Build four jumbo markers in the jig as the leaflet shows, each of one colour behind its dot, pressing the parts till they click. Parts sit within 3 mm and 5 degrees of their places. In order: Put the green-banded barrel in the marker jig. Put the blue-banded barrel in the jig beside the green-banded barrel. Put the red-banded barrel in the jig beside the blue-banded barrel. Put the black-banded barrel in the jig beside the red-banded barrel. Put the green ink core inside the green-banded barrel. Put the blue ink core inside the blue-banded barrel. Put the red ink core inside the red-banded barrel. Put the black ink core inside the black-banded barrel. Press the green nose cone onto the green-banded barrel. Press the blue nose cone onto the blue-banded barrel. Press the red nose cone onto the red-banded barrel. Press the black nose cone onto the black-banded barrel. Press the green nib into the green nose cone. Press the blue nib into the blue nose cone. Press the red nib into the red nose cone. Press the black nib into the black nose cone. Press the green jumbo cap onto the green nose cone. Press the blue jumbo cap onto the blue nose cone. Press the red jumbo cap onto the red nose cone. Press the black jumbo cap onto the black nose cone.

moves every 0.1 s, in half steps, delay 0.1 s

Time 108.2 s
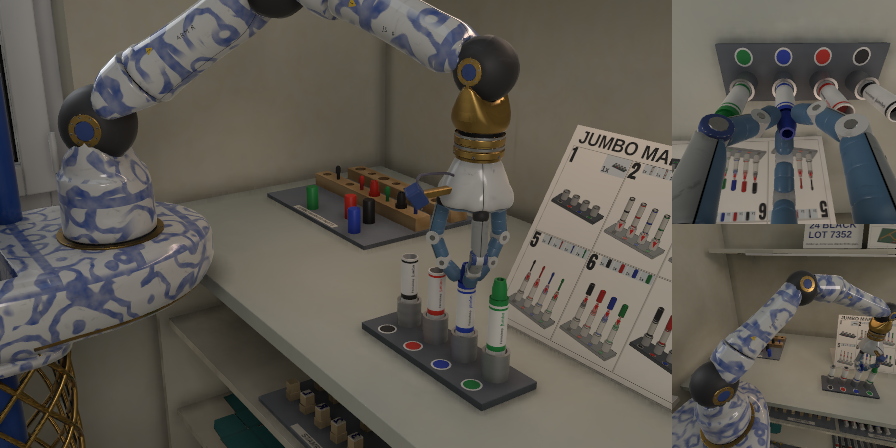C521 R538603472497600500497500600014t500487646i514509647m486508646e479517522

R500478500t500498500i501501500m498501500
R498458504t500493500i504503499m495503500
R497440514t500489501i508505500m492505501
R496436531i506503500m494504501e483474525
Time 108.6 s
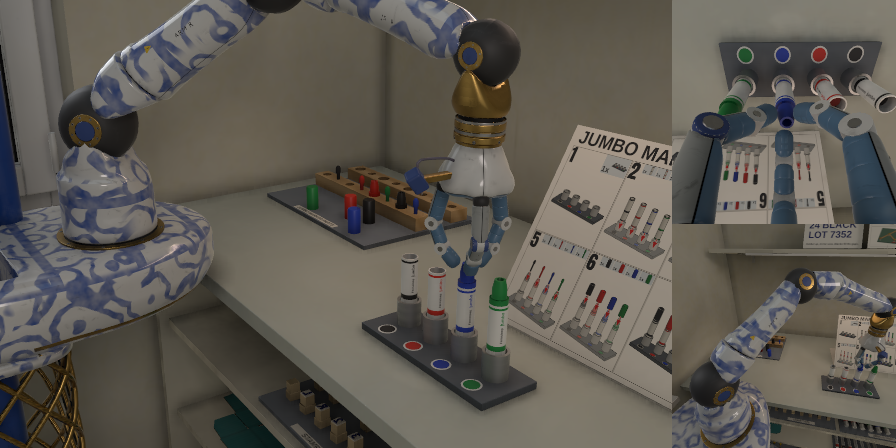C521 R538595473497600500497500600026t500480646i518511646m481511646e477514523

R491448560m497501500
R488468585t500498500m499500500
R487488600
R486502607
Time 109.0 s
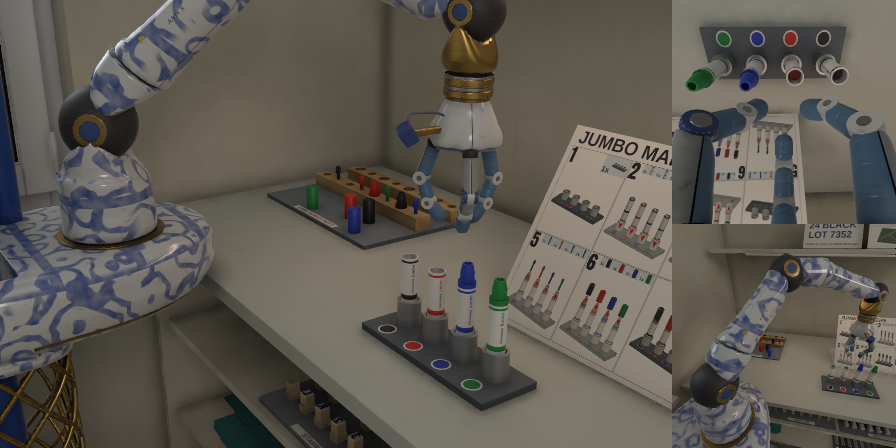C521 R536587487497600500497500600034t500475647i521512646m478512646e473508530

R484510610
R484512610e468478556
R485514608500500500500e471484555
R487514609
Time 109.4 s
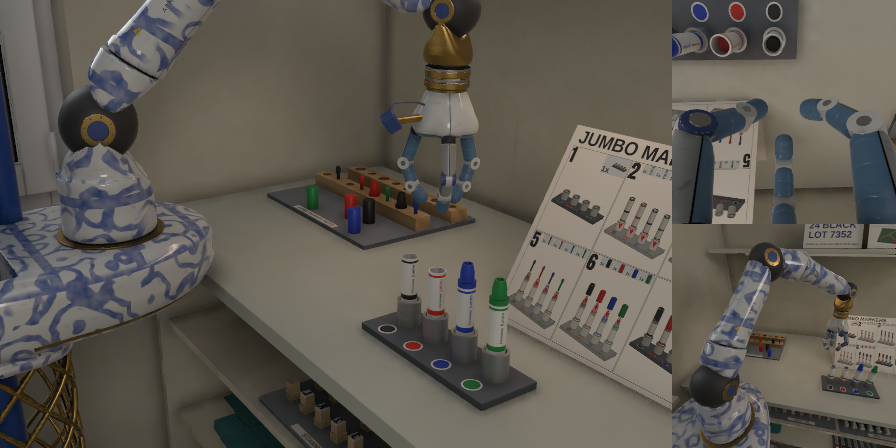C521 R533590513498600499497501600034t500475647i521512646m478513646e464501545

R485514608
R485514608
R484514610
R484514610
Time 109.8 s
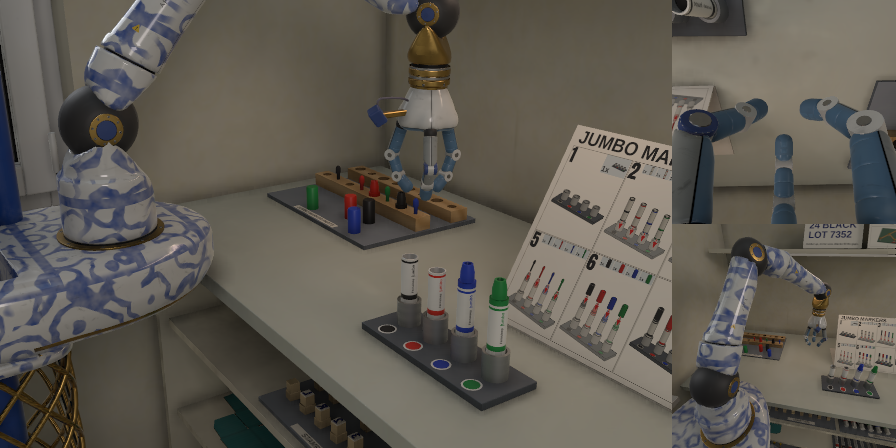C521 R531592534498600499497501600034t500475647i521512646m478513646e460499552

R485514608
R485514608501500498500e481504544
R485514608e483506545
R484514610e486508542
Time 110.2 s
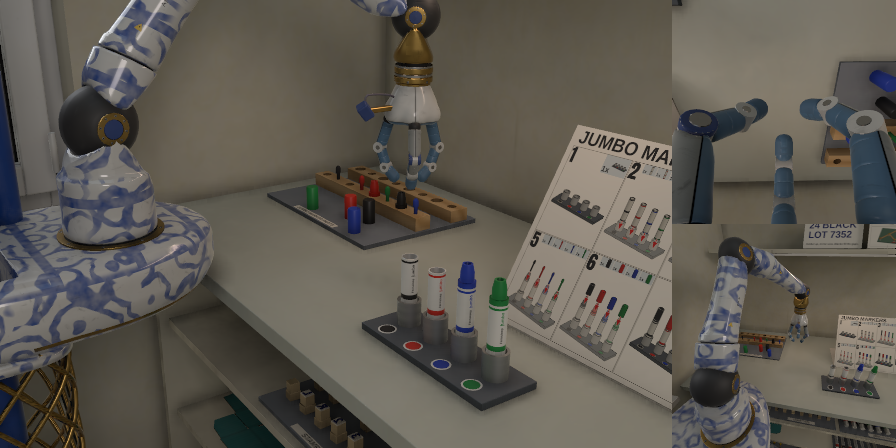C521 R528596560499600499498501600034t500475647i521512646m478513646e454499563

R485514608e489512541
R485514608e489516541
R485514608e491518542
R485514608e492520543
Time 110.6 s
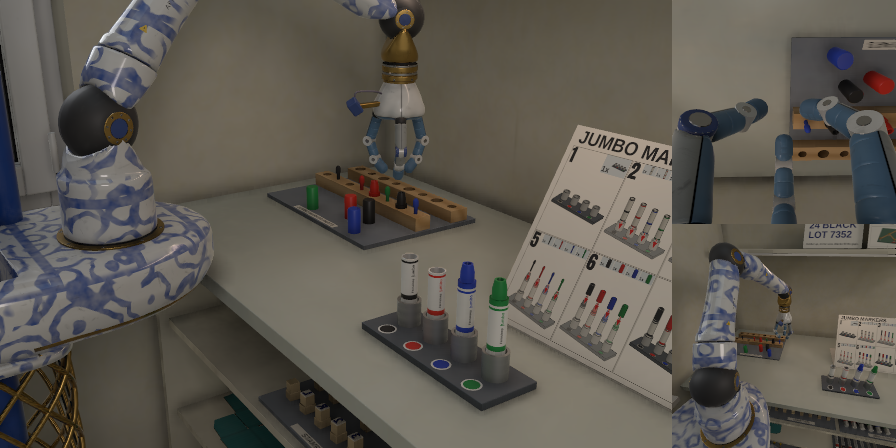C521 R525599581499600499498501600034t500475647i521512646m478513646e452501570

R485514608e494524544
R485514608e494528544
R486518607
R485524604
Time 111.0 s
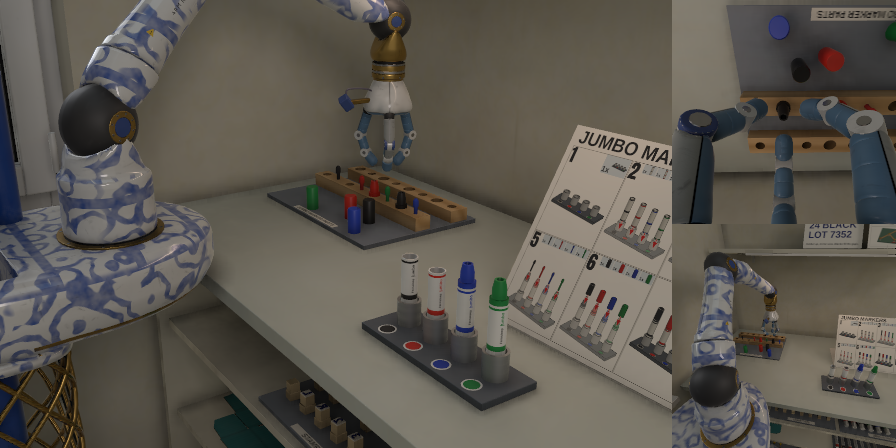C521 R522602607499600499498501600034t500475647i521512646m478513646e451509582

R488534599
R490542584
R493544556
R496538527
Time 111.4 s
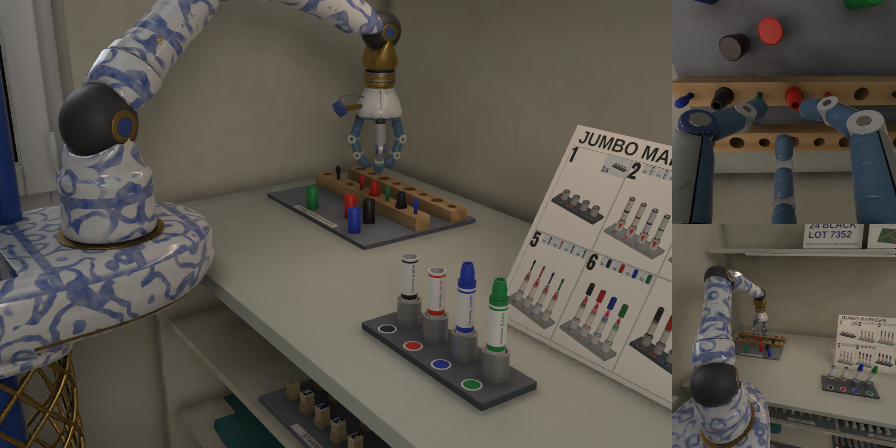C521 R521610624499600499497501600034t500475647i521512646m478513646e452516589

R498522508
R500508500
hold
hold
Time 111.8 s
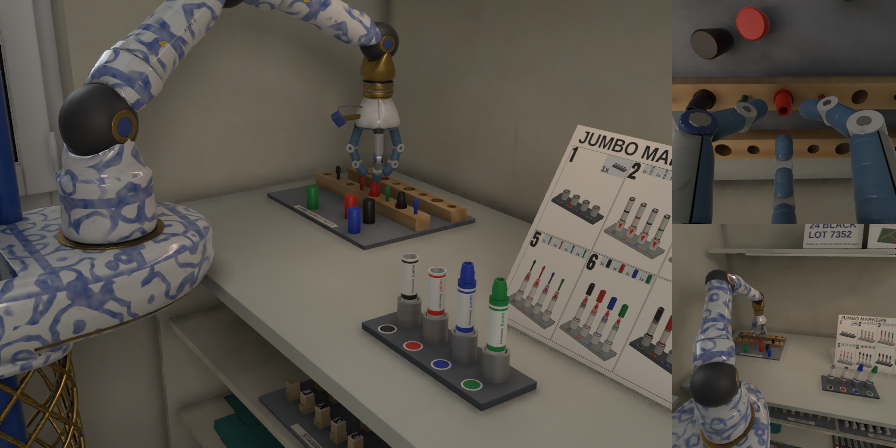C521 R520614626500600500497500600034t500475647i521512646m478513646e453519591

hold
hold
R498516499t500505500i496498500m503498500
R498532499
R498536499t500505500i496498500m503498500
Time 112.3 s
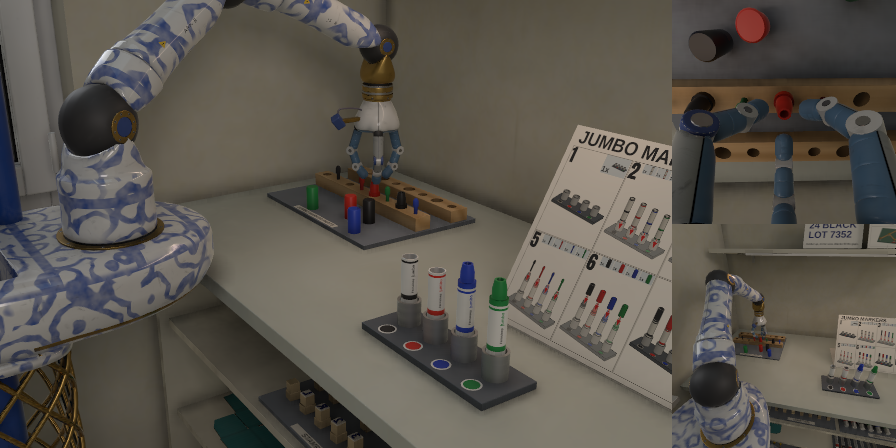C521 R520616625500600500497500600030t500477647i520512646m479512646e453520591

R498528499t500505500i496498500m503498500
R500514500t500505500i496498500m503498500
R500504500t500505500i496497500m504498500
Rt500505500i496497500m504498500
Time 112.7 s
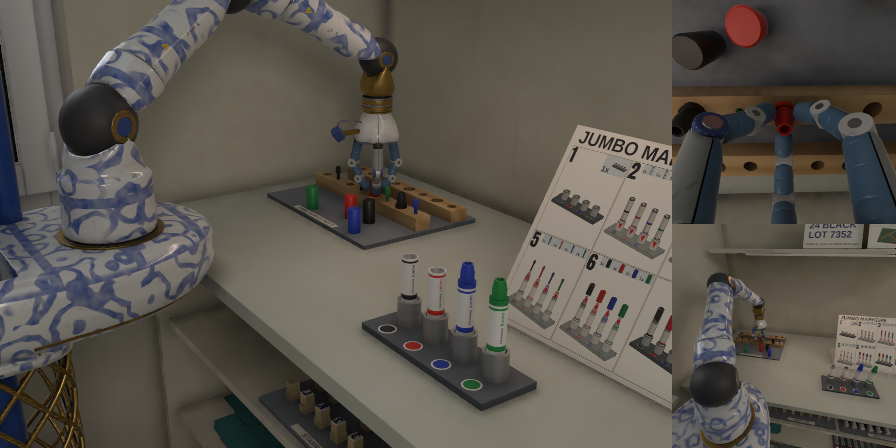C521 R520621625500600500497500600020t500484647i515509647m483510646e455522592

Rt500505500i496497500m504498500
Rt500500499i500500499m504498501
R500496500i501500499m504498500
R501480498t500507497i493496496m505497497e489492499
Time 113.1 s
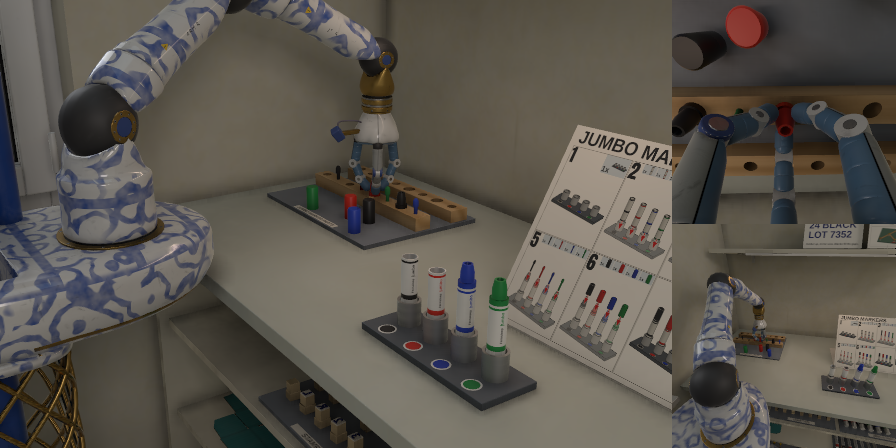C521 R520621625500600500497500600016t500485647i515509647m487508647e455522592

R501458494t500515494i483490492m512493492
R502440472t500517493i480489489m515491490
R504432446t500514493m516491490
R507440421t500514493i481488488m517490489
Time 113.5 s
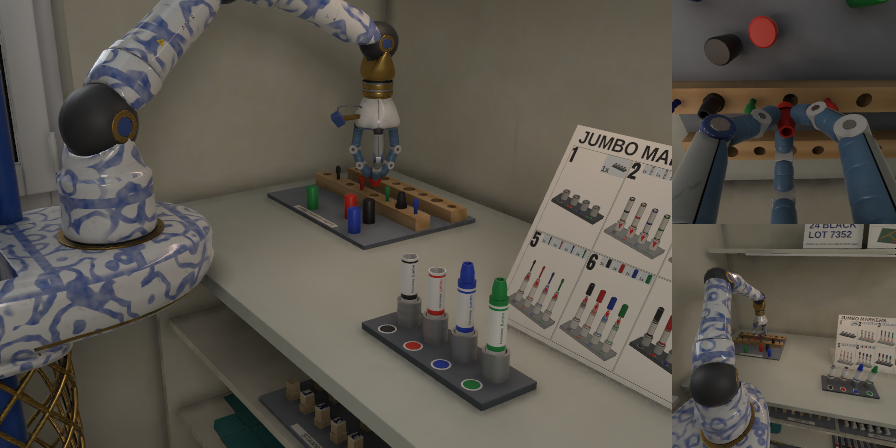C521 R520609620500600500497500600011t500488646i513508647m488507646e452515588

R510456402t500516491i479486486m519489487
R510470392t500518490i476485484m521488485
R510478387i475485483m522487485e495464455
R511482385m522488485
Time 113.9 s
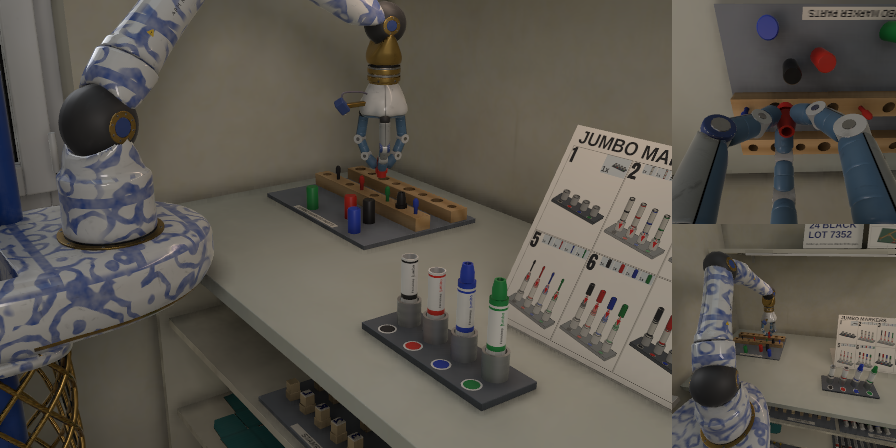C521 R522602600500600501497499600011t500488646i513507646m488507646e451507580

R512484388
R511484385
R510486387t500517491i477487485m520489487
R510486387500500500500t500515492i479488487m518491489
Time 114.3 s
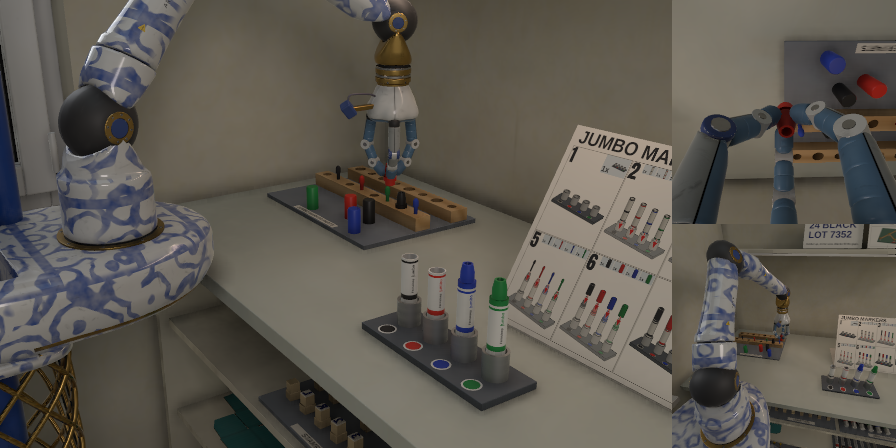C521 R523599576499600501498499600011t500488646i513507646m488507646e451500570

R510484387t500513493i481489489m516492490
R511484385e509490464
R510486387
R512484388
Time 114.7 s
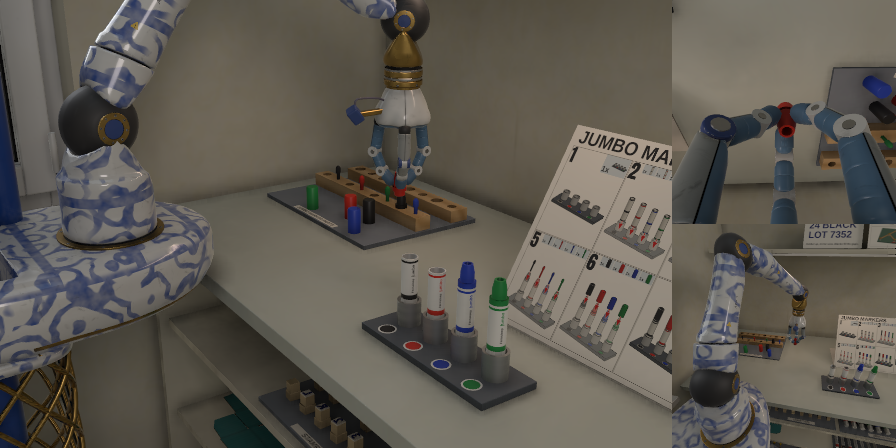C521 R525596549499600501497499600011t500488646i513508647m488507646e453497558

R511484385
R510484387
R510486387
R510484387i481490488
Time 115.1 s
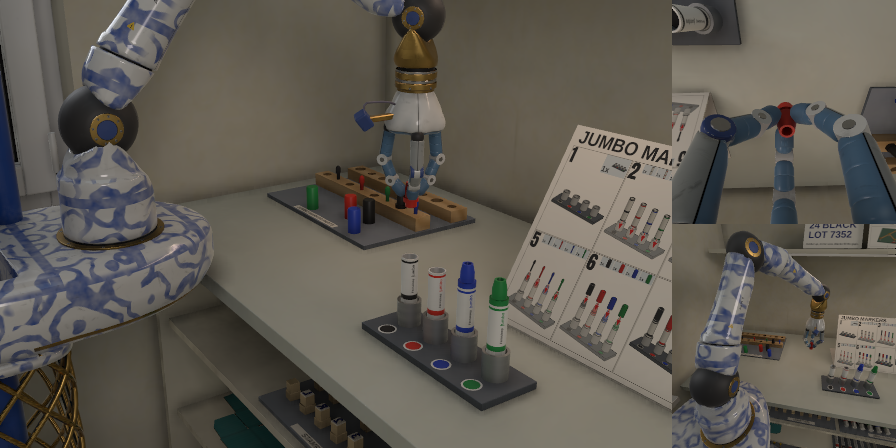C521 R527592524499600501497499600011t500488646i513508647m488507646e457497549

R512486388e527512462
R510488387e532516462
R510492387e534520458
R510504392
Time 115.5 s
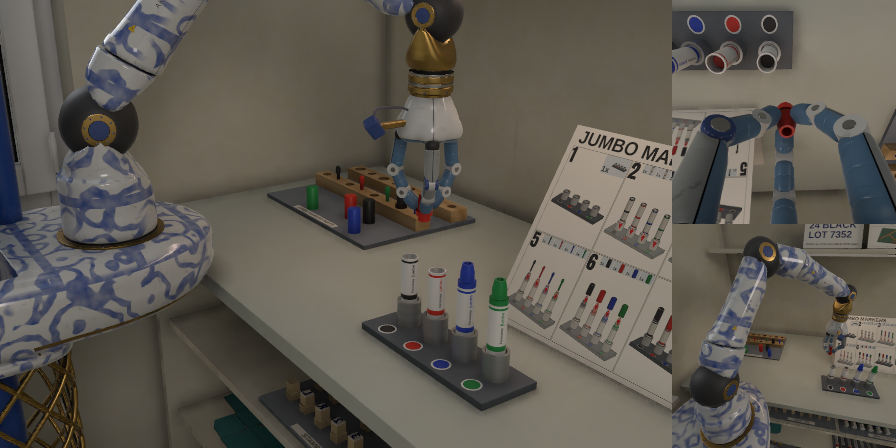C521 R529590500498600501497499600011t500488646i513508647m488507646e464500540

R511518405t500515492i479488486m518490488
R507530435499500497500t501516491i477487485m520489487
R503534466t501518490i475486483m523488485
R501522489
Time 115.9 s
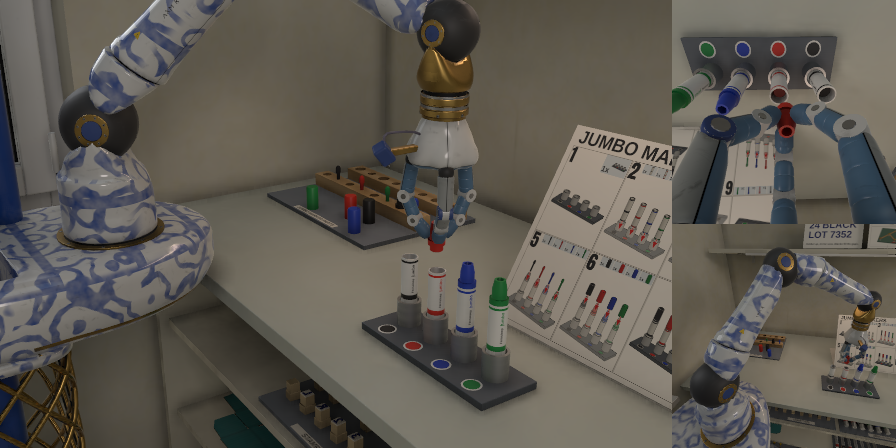C521 R530594486499600501497499600011t500488646i513508647m488507646e469504533

R499508497t501516491i477488485m520490487
Rt501512494i481490489m516492491
hold
Rt501512494
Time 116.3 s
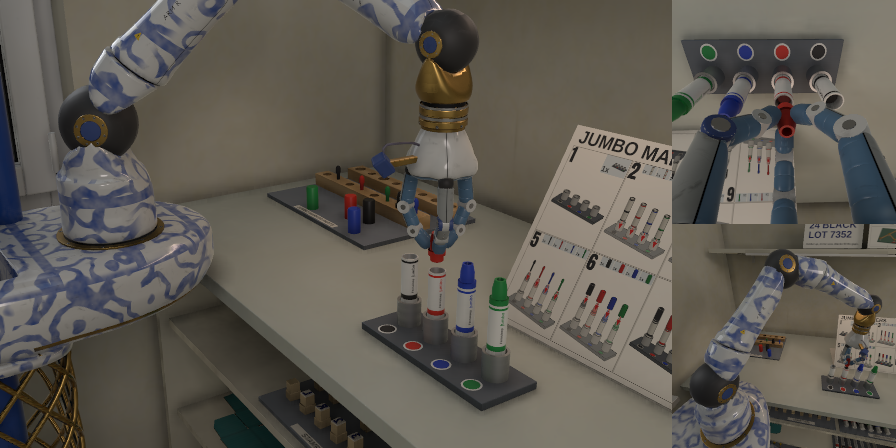C521 R530596485499600500497500600011t500488646i513508647m488507646e470505532

R503504499498500504500m517492490
R503510499497500507500
R504512500497500507500
R502512501
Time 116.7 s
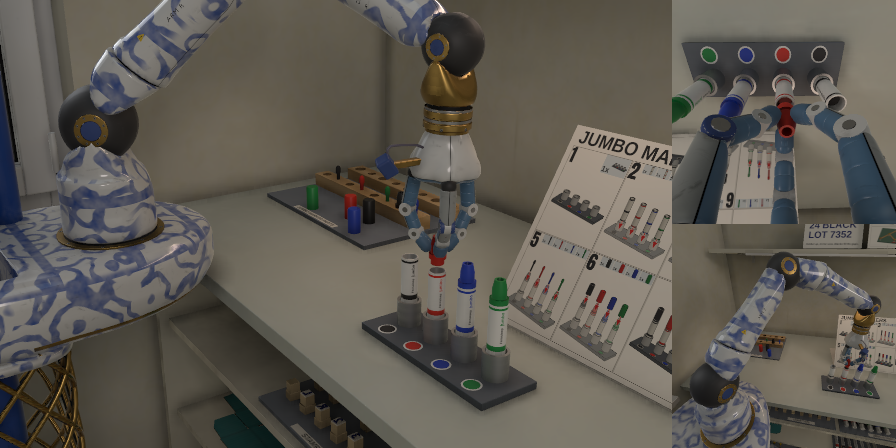C521 R531598485495600499497501600011t500488646i513508647m488507646e472507532

R500514500
R498516499
R500516500
R500516500
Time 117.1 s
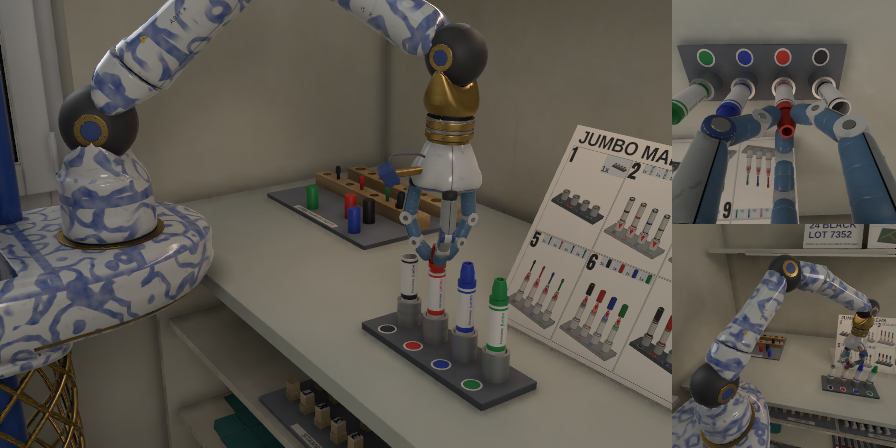C521 R531601485495600498497501600011t500488646i513508647m488507646e474509532

R500516500
R500516500t501513493i479489487m518491489
R500516500t501515492i477488485m520490487
Rt501517491i475487484m522489486
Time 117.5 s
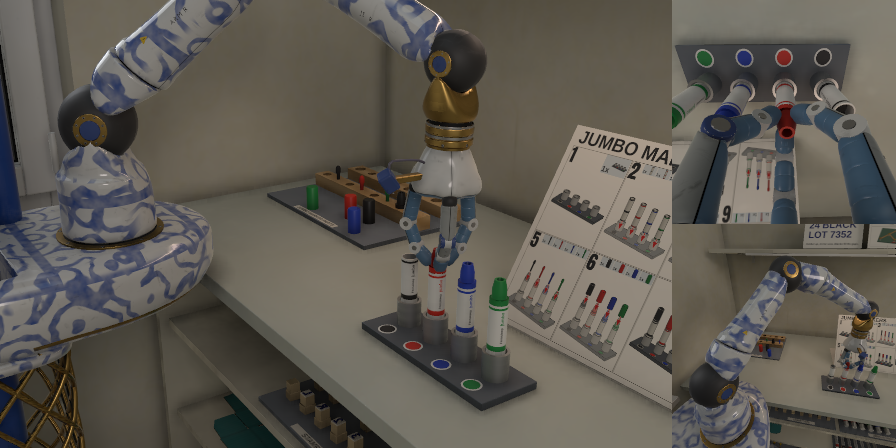C521 R531603484496600498497502600011t500489646i513508646m488508645e474509532

R499514502t501517490i475486483m523488484
Rt501517490m523488485
Rt501517491i475487483
Rt501513493i480490488m518491489
R500510500t500504498i493496497m506497497
R499506502t500499500i500500501m499500500
R499502502t500499500i501500500
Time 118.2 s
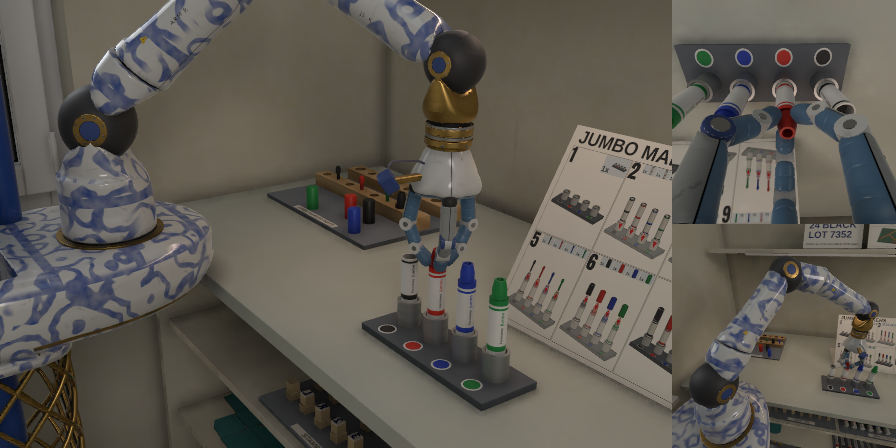C521 R531603485496600499497501600011t500489646i513508646m488508645e474509532

R499494502t500498500i501501500m498501500
R500476500t500498500i501501499m498501500
R499456502t500493500i504502499m495503500
R499442515t500489500i507504500m491505501e482482514
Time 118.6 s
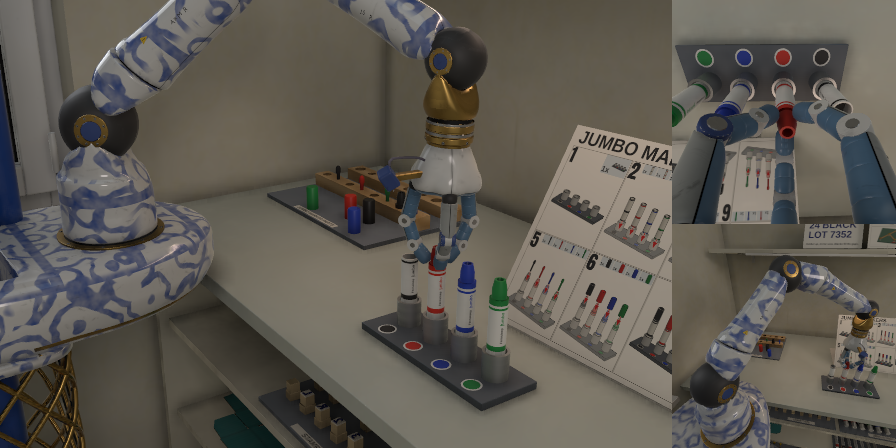C521 R531599485495600499497501600017t500485646i515509647m485509645e472507532

R499438533m493504501e477478524
R500450564m497501501e473474533
R499472589m499500500e468476542
R498494606500500500500e470480548
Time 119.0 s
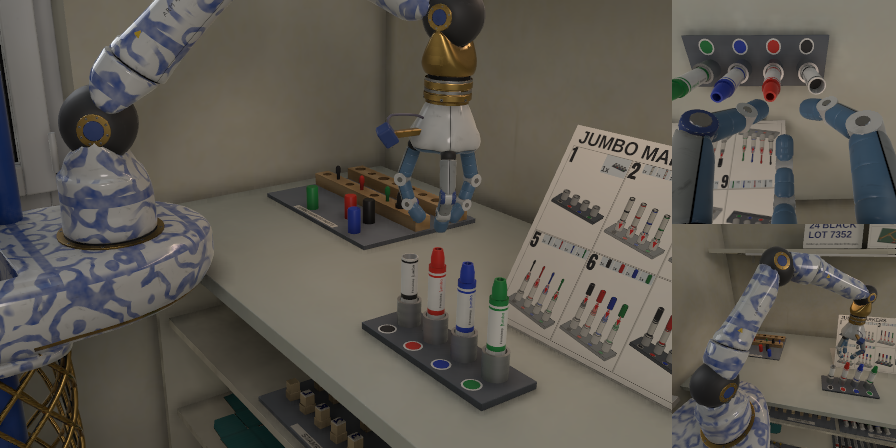C521 R531589492496600498497502600034t500475646i522513647m478513646e468503537

R498508610e475486548
R499514613503500499500e478490545
R499518613
R499518613
